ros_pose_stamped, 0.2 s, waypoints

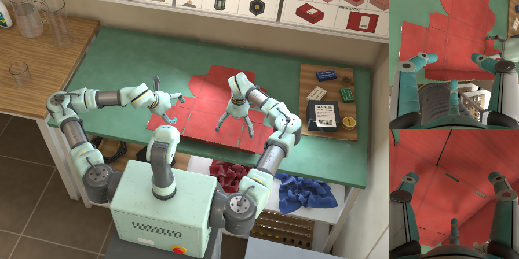R 593 -117 38, 0 0 -100, -100 1 0, 142, tips 0 -80 147, 69 38 147, -70 42 147. L 517 126 159, 52 -33 -78, 49 -64 60, 73, tips 0 45 146, 39 -22 146, -38 -22 147. Base. Camera -618 -270 1553, 59 16 -79, 25 -97 -1
right_pose: {position: {x: 0.5929, y: -0.1169, z: 0.0383}, orientation: {x: -0.705, y: 0.709, z: -0.001, w: 0.001}}
right_gripper: {position: 0.1421}
right_thumb: {thumb_x: 0.0000, thumb_y: -0.0800, thumb_z: 0.1472}
right_index: {index_x: 0.0690, index_y: 0.0378, index_z: 0.1475}
right_middle: {middle_x: -0.0697, middle_y: 0.0415, middle_z: 0.1470}
left_pose: {position: {x: 0.5174, y: 0.1258, z: 0.1592}, orientation: {x: 0.883, y: 0.335, z: 0.197, w: 0.264}}
left_gripper: {position: 0.0734}
left_thumb: {thumb_x: 0.0000, thumb_y: 0.0452, thumb_z: 0.1464}
left_index: {index_x: 0.0385, index_y: -0.0223, index_z: 0.1463}
left_middle: {middle_x: -0.0383, middle_y: -0.0223, middle_z: 0.1466}
base: {forward: 0.0000, left: 0.0000, turn_left: 0.000}

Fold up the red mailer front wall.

right_pose: {position: {x: 0.5765, y: -0.0849, z: 0.0440}, orientation: {x: -0.705, y: 0.709, z: 0.000, w: 0.000}}
right_thumb: {thumb_x: 0.0000, thumb_y: -0.0808, thumb_z: 0.1469}
right_index: {index_x: 0.0706, index_y: 0.0408, index_z: 0.1468}
right_middle: {middle_x: -0.0708, middle_y: 0.0414, middle_z: 0.1465}
left_pose: {position: {x: 0.5377, y: 0.1473, z: 0.1627}, orientation: {x: 0.831, y: 0.405, z: 0.172, w: 0.340}}
left_gripper: {position: 0.0797}
left_thumb: {thumb_x: 0.0000, thumb_y: 0.0483, thumb_z: 0.1463}
left_index: {index_x: 0.0417, index_y: -0.0245, index_z: 0.1463}
left_middle: {middle_x: -0.0415, middle_y: -0.0245, middle_z: 0.1466}
